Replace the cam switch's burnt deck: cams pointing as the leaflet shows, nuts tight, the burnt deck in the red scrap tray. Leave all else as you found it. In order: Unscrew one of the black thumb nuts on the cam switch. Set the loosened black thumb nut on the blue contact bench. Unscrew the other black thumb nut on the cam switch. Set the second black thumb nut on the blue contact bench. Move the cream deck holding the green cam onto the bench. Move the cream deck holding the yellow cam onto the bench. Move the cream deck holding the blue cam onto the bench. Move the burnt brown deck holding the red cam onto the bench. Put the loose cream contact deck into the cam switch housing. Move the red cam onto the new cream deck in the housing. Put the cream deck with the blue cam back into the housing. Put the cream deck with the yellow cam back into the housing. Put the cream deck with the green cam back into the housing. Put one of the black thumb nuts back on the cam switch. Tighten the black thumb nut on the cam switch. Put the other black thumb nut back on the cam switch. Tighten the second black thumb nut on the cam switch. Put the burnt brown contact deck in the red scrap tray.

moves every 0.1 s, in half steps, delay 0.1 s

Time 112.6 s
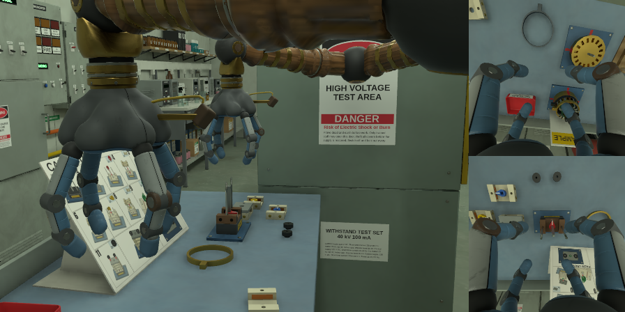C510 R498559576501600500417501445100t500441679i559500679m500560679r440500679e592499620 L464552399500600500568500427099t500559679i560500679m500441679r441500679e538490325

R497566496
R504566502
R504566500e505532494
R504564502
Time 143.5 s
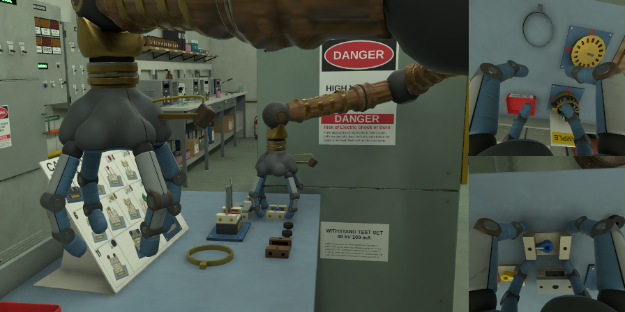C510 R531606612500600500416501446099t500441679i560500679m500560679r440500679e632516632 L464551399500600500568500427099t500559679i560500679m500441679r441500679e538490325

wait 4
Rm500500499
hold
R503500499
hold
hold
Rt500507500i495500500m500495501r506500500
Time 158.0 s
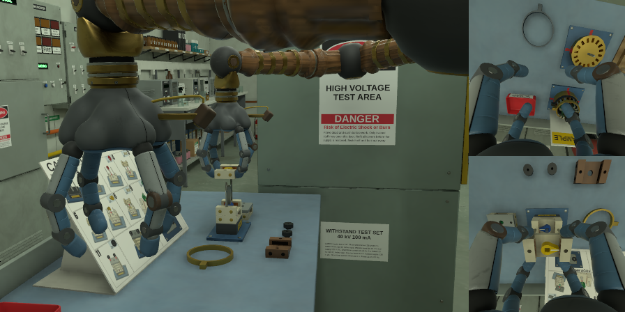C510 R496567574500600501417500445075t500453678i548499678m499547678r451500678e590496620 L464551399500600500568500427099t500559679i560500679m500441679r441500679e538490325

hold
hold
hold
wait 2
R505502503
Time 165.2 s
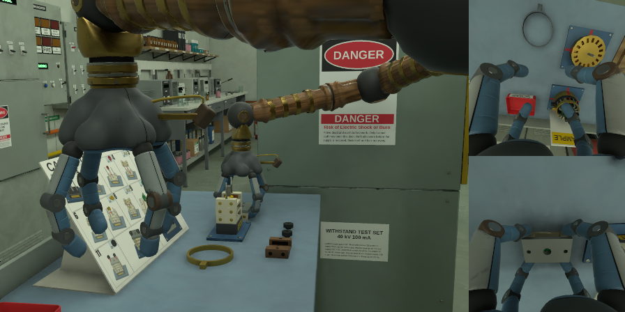C510 R505605612500600500416500446082t500450679i551500679m500551679r448500679e607514625 L464551399500600500568500427099t500559679i560500679m500441679r441500679e538490325

Rt500501499i496500498m500497499r503500499
Rt500504497i490500496m501492497r508499497
Rt500508496i483501494m501488495r513498495
R502496501i485501496m501489496r513498496
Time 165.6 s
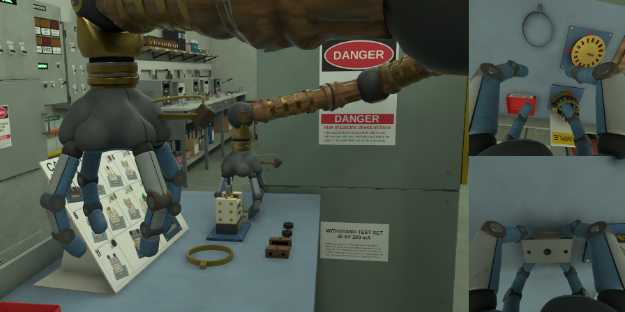C510 R505605612500600500416500446076t500452678i549499678m499548678r451501678e607514625 L464551399500600500568500427099t500559679i560500679m500441679r441500679e538490325

R503486499i487502496m502490497r512497496
R503472499
R502452501
R502434501i488503497m503491497
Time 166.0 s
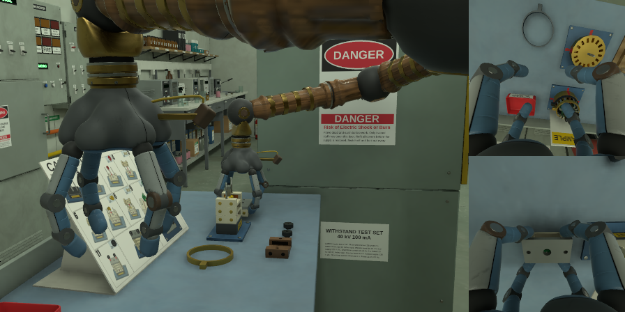C510 R505601612500600500416500446075t500453678i547499678m499547678r451501678e608513625 L464551399500600500568500427099t500559679i560500679m500441679r441500679e538490325

R502416496e493456510
R501402494e490446511
R498396486m504491497r512496497e487450507
R496398478498498499500e483454502
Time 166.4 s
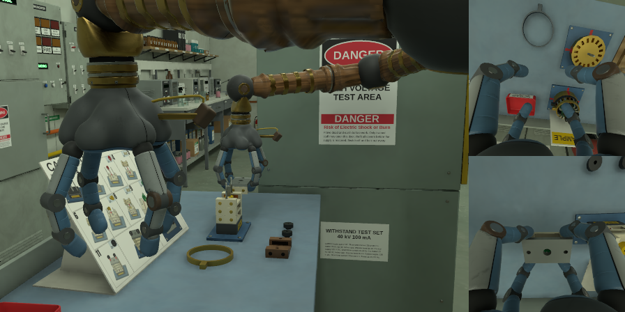C510 R505582611499600500416500446075t500453678i548499678m499547678r451501678e608504628 L464551399500600500568500427099t500559679i560500679m500441679r441500679e538490325

R493402465e474452498
R490412450e468456492
R487436430501498498500e456468484
R481458414t500507498i487504496r512495496e448480478
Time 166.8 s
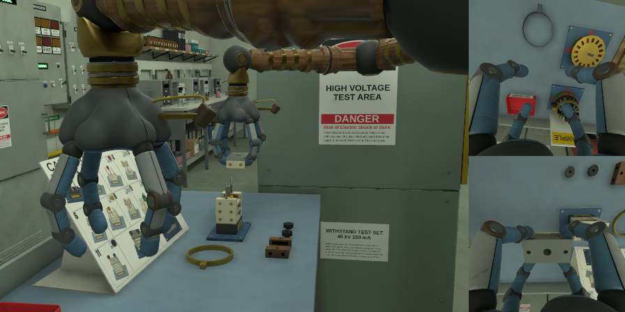C510 R502563602499600500416500446075t500453678i548499678m499547678r451501678e605494628 L464551399500600500568500427099t500559679i560500679m500441679r441500679e538490325

R481478402e447496473
R479492401e447506468
R483510415e450508470
R487524433
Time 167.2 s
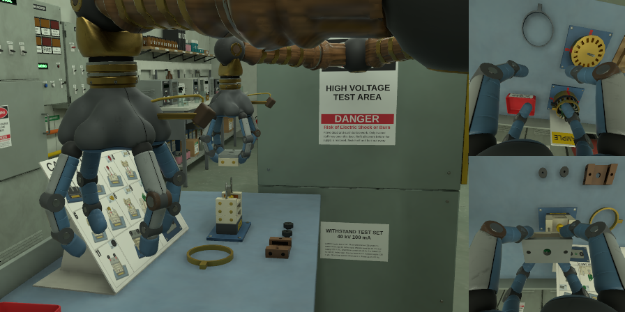C510 R497559581500600501416501445075t500453678i548499678m499547678r451501678e595491623 L464551399500600500568500427099t500559679i560500679m500441679r441500679e538490325

R494526463m505491497r512494496
R500522487497498501500
R503514499
hold
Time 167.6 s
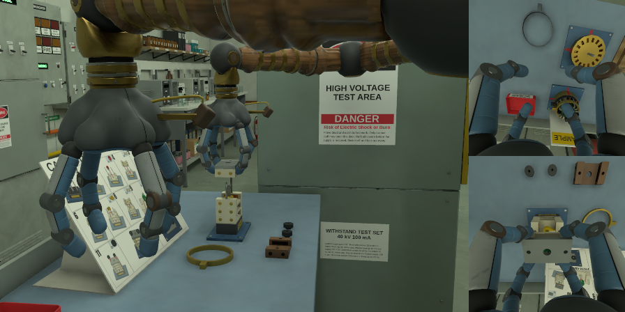C510 R496565574500600500417500444075t500452678i548499678m499547677r451500678e590495620 L464551399500600500568500427099t500559679i560500679m500441679r441500679e538490325

hold
hold
R504502500
R504508500i488505496m506491497r512494496
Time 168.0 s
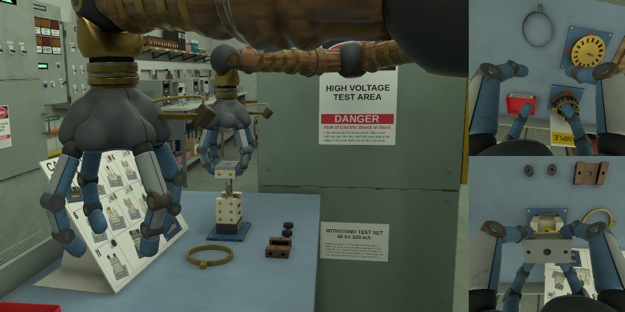C510 R496565574500600500417500444075t500452678i548499678m499547677r451500678e590495620 L464551399500600500568500427099t500559679i560500679m500441679r441500679e538490325

R504512502
R504512502
R504512502
R504512502
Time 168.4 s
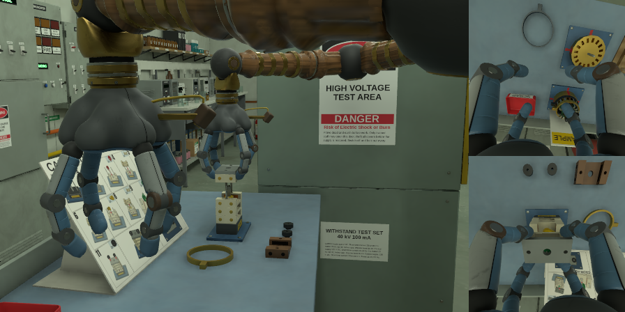C510 R496568574500600500417500444075t500452678i548499678m499547677r451500678e590497620 L464551399500600500568500427099t500559679i560500679m500441679r441500679e538490325

Rm507491497r512493496
R503502499500502500500
R503498499
hold
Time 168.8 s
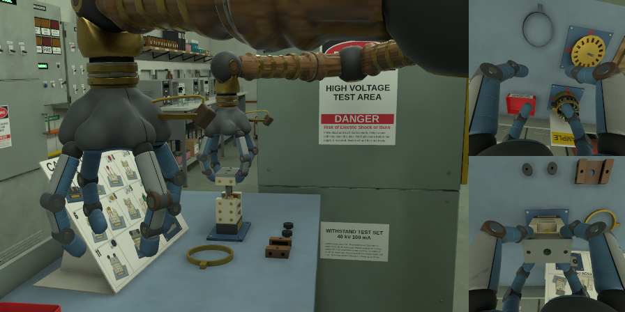C510 R496570574500600500416500445075t500452678i548499678m499547677r451500678e590498620 L464551399500600500568500427099t500559679i560500679m500441679r441500679e538490325

R504498502
R504508502
R502516501e496504495
R502518501
R502516501r511492496
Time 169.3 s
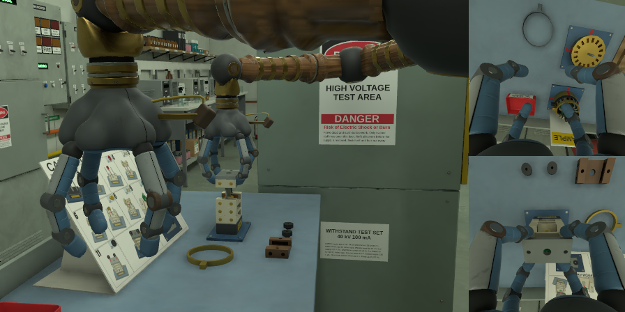C510 R496572574500600500416500445075t500452678i548499678m499547677r451500678e590499619 L464551399500600500568500427099t500559679i560500679m500441679r441500679e538490325

R504514500
R504510502
hold
R502500501
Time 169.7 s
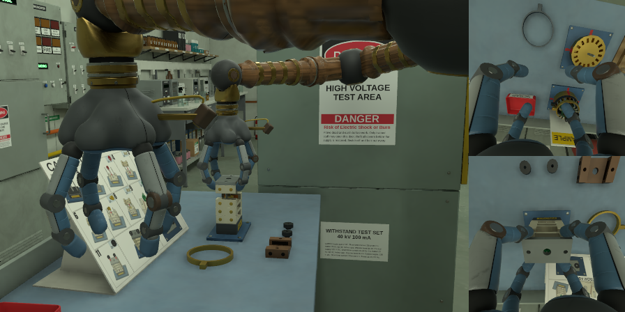C510 R496575574500600500416500445076t500452678i548499678m499547677r451500678e590500619 L464551399500600500568500427099t500559679i560500679m500441679r441500679e538490325

hold
hold
R504504500
R504512500
R504516502i487506496m508491498
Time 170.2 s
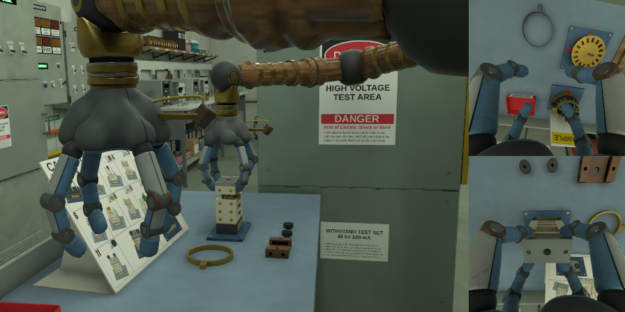C510 R496576574500600500416500445076t500452678i548499678m499547677r451500678e590501619 L464551399500600500568500427099t500559679i560500679m500441679r441500679e538490325

R504514502
hold
hold
hold
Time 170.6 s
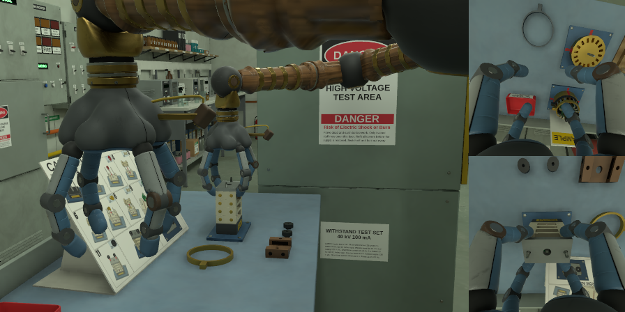C510 R496579574500600500416500445076t500452678i548499678m499547678r451500678e590503619 L464551399500600500568500427099t500559679i560500679m500441679r441500679e538490325

R502500501t500506498i490504497m504493498r508496498
Rt500502499i497502499m502498499r503498499
R502500501500502500500t500499500i501500500m500501500r499500500
R502498501t500499500i501500500m500501500r499500500
R504488500t500498500i502501500m501502500r498499500
R504476500t500498500i502501500m501503500r498499500
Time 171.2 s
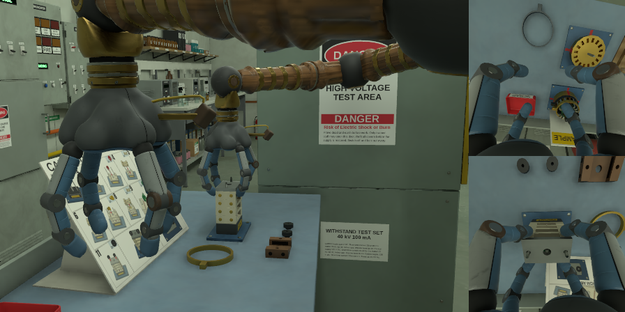C510 R496579574500600500416500446078t500451678i549498678m499548678r450501678e590503619 L464551399500600500568500427099t500559679i560500679m500441679r441500679e538490325

R502458501t500494500i507501500m501507500r494499500e495476502
R502448501500498500500t500491500i509501500m501510500r491499500e495470502
R504454500m500508501r493500501e495474502
R504470500t500496501r497500501
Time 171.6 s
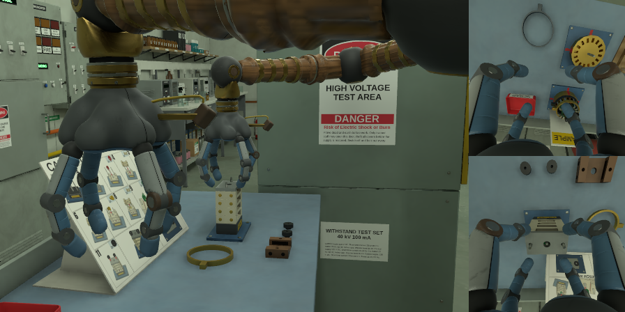C510 R496571574500600500416500445091t500444678i556499679m500555678r444500678e590498619 L464551399500600500568500427099t500559679i560500679m500441679r441500679e538490325

R502486501
hold
hold
hold
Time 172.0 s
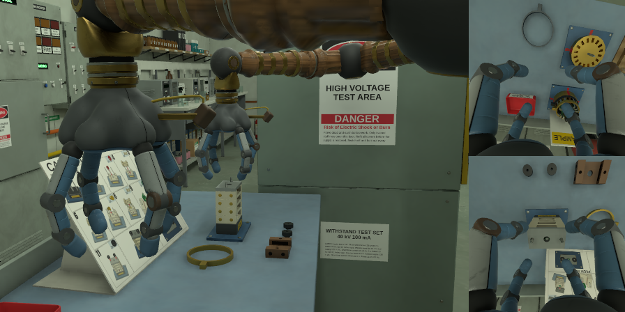C510 R496568574500600500416500445100t500440679i560500679m500560679r441500679e590496620 L464551399500600500568500427099t500559679i560500679m500441679r441500679e538490325

R504484500t500503500i498500500m500497500r503500500
R508468502499498502500t500509500i492500500m500491500r508500500
R523454503499488502500t500513500i488500500m500488500r512500500
R546450506500476500500t500513500i489500500m500488500r512500500
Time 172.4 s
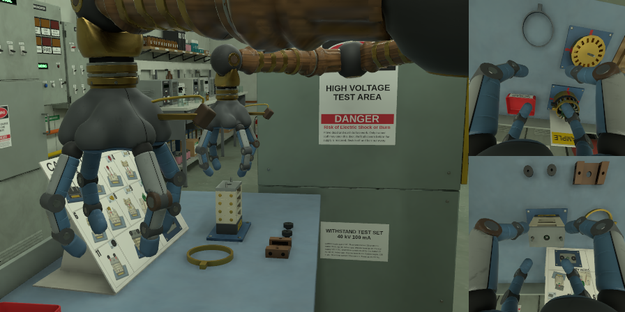C510 R496564574500600500417500445093t500444679i557500679m500556679r444500679e590495620 L464551399500600500568500427099t500559679i560500679m500441679r441500679e538490325

R570468509500460500500t500513500i489500500m500488500r512500500e544484527
R588494514500448500500t500513500i489500500m500488500r512500500e561494534
R592516514501440498500t500513500i489500500m500488500r512500500e565508531
R586530513499436497500t500506500i488500500m500488500r512500500e566512529
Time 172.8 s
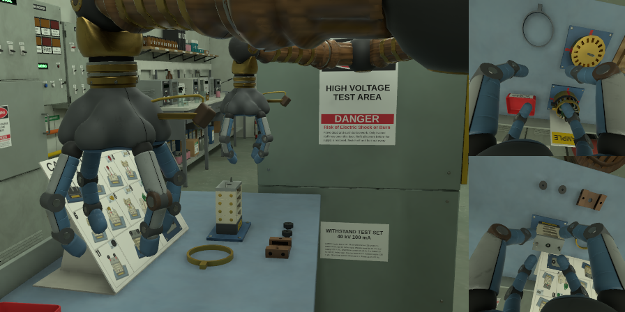C510 R510558575499600500436500424060t500461679i543500679m500542679r459500679e601491627 L464551399500600500568500427099t500559679i560500679m500441679r441500679e538490325

R576540510499434497500t500505500i494500500m500494500r506500500
R570550509499434497500i495500500m500495500r505500500
R560560506498434499500t500503499i498500499m500497499r503500499
R551570506500434500500t500500499i497500500m500498500r502500500e540524509
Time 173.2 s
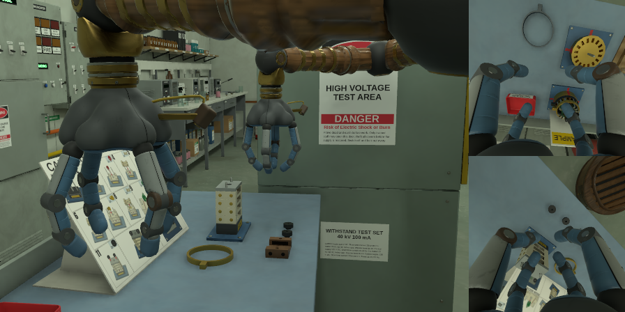C510 R526567577500600500480500402042t500470679i533500679m500531679r469500679e615495632 L464551399500600500568500427099t500559679i560500679m500441679r441500679e538490325

R540578505500434500500e528524503
R529582504500438500500t500499500e518524500
R521582504500444500500e508526497
R514574503500450500500
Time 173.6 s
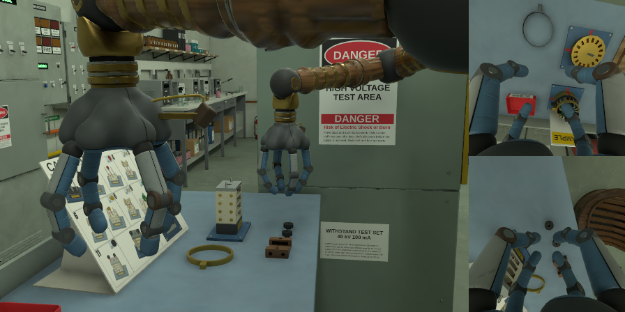C510 R535584578500600500529500404040t500470678i530500679m500530679r471500679e623501634 L464551399500600500568500427099t500559679i560500679m500441679r441500679e538490325

R506554501500466500500
R504534500500480500500
R504514500
R504502502501498503500
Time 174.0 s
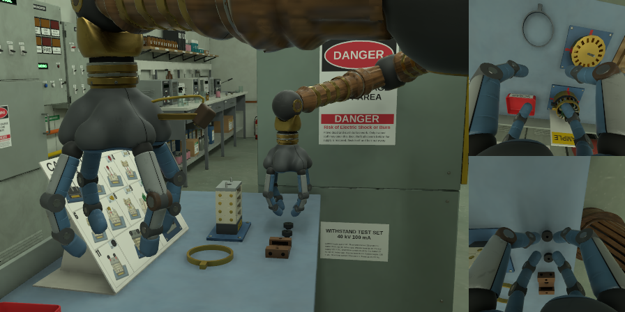C510 R536596579501600500555499416040t500470678i530500679m500530679r471500679e623505633 L464551399500600500568500427099t500559679i560500679m500441679r441500679e538490325

hold
R502498501500500500500
hold
hold
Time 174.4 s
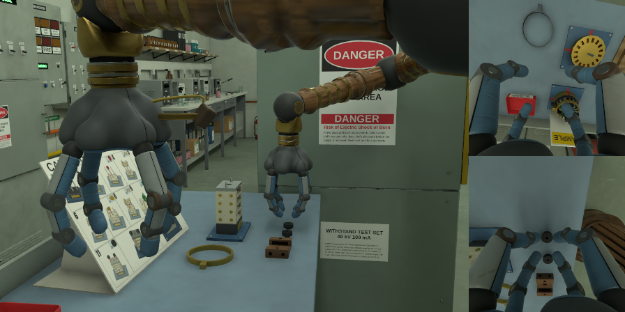C510 R536597579500600500556500417040t500470678i530500679m500530679r471500679e623505633 L464551399500600500568500427099t500559679i560500679m500441679r441500679e538490325

R504510502
R504524502
R504534502
R501538503
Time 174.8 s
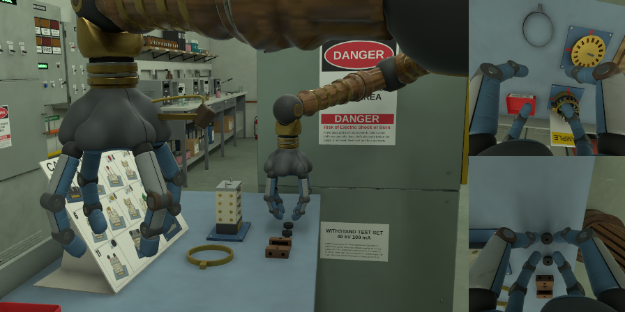C510 R537599579500600500556500417040t500470678i530500679m500530679r471500679e623507632 L464551399500600500568500427099t500559679i560500679m500441679r441500679e538490325

R502532501
R504522500
R504510502
hold
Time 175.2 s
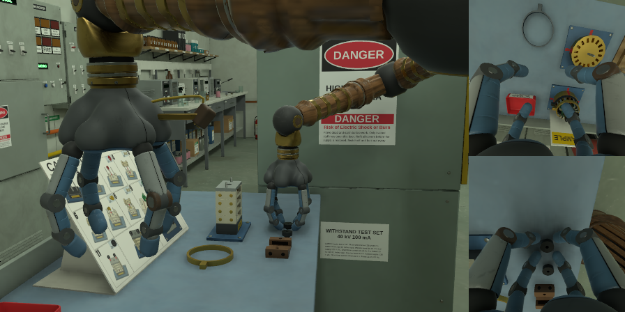C510 R536606579500600500556500417040t500470678i530500679m500530679r471500679e623511631 L464551399500600500568500427099t500559679i560500679m500441679r441500679e538490325

R502502501r499500500
hold
Rt500502500i497500500m500497500r503500500
Rt500508500i492500500m500495500r505500500
Rt500510500i490500500m500495500
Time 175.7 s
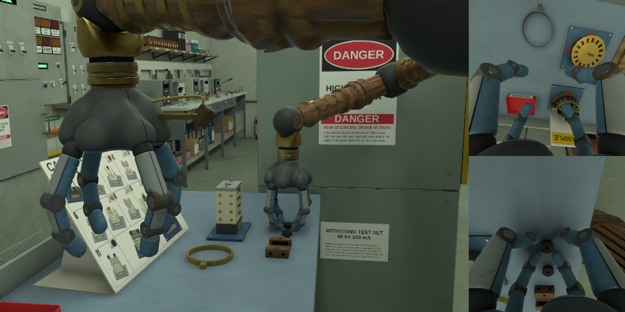C510 R536607579500600500556500417037t500471679i529500679m500528679r472500679e623511631 L464551399500600500568500427099t500559679i560500679m500441679r441500679e538490325

Rt500504500i495500500m500495500r505500500
Rt500503500i496500500m500495500r505500500
Rt500501500i499500500m500499500r501500500
Rt500504498i494500497m500495497r505500497
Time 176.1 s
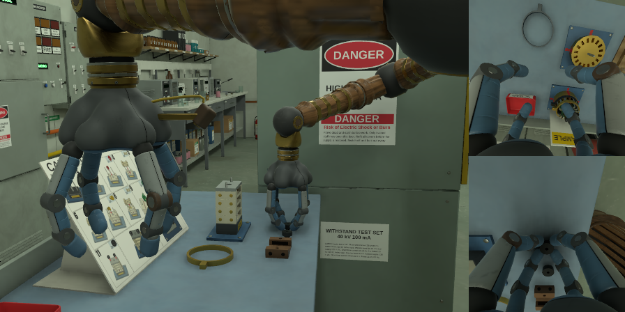C510 R536607579500600500556500417024t500478679i521500679m500522679r477500679e623511631 L464551399500600500568500427099t500559679i560500679m500441679r441500679e538490325

Rt500508496i488500494m500490494r510500494
R502500501t500509495i486500492m500486492r513500492
R502488501r512500494
R503474499m500488494
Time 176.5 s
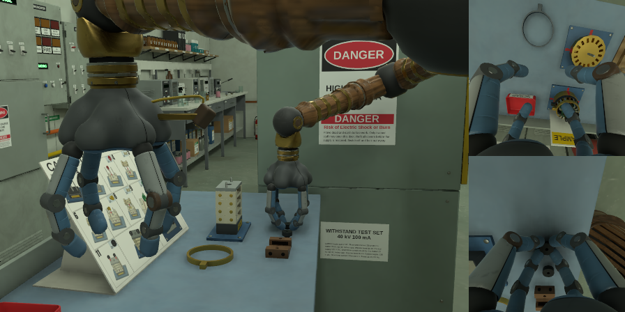C510 R536607579500600500556500417021t500480678i519500678m500521677r479500677e623511631 L464551399500600500568500427099t500559679i560500679m500441679r441500679e538490325

R502456501500498500500
R504442502500492500500e496464507
R502430501500480500500e493448510
R497420501500468500500
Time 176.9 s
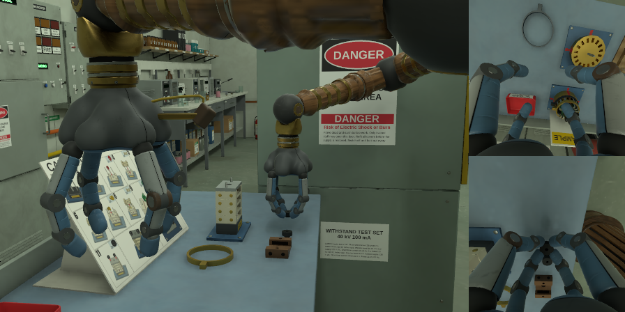C510 R536596579500600500559500419021t500480678i519500678m500521677r479500678e623506633 L464551399500600500568500427099t500559679i560500679m500441679r441500679e538490325

R494412499498458499500
R490408502498454499500
R483412502500450500500
R476416503500448500500e474440498
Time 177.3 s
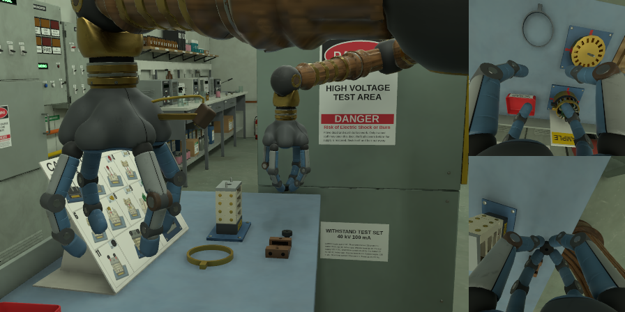C510 R534577579500600500582500442021t500480678i519500678m500521677r479500678e622493635 L464551399500600500568500427099t500559679i560500679m500441679r441500679e538490325

R462422503498448499500
R451432504498448499500
R434450506500448500500
R422470507500450500500e432484474
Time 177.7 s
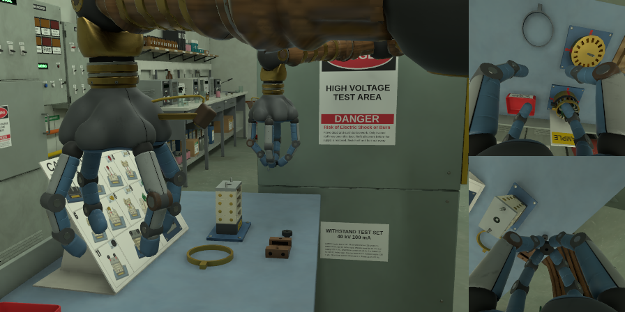C510 R525561580500600500598500479021t500480678i519500678m500521677r479500678e616482634 L464551399500600500568500427099t500559679i560500679m500441679r441500679e538490325

R413486507500454500500e425494470
R410496508502458501500e425502466
R420508506501462503500e432508467
R434514506501468503500
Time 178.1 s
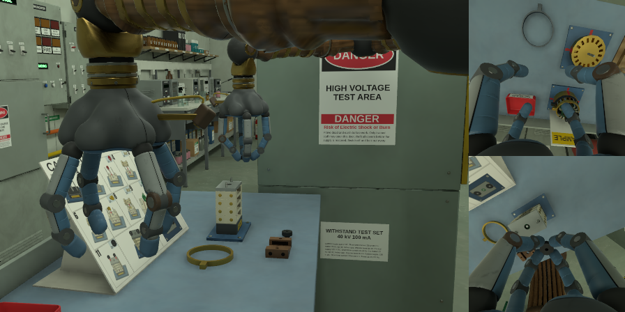C510 R505559581501600499599499513021t500480678i519500678m500521677r479500678e601480627 L464552399500600500568500427099t500559679i560500679m500441679r441500679e538490325

R461520505501480503500
R487524503501492503500
R501516503
hold
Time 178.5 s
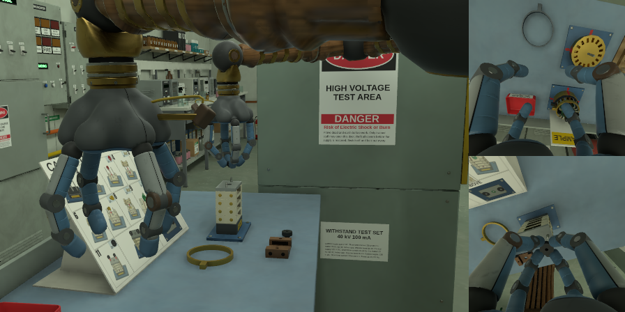C510 R497563582501600499596499526021t500480678i519500678m500521677r479500678e593482623 L464551399500600500568500427099t500559679i560500679m500441679r441500679e538490325

hold
R502500501
hold
hold
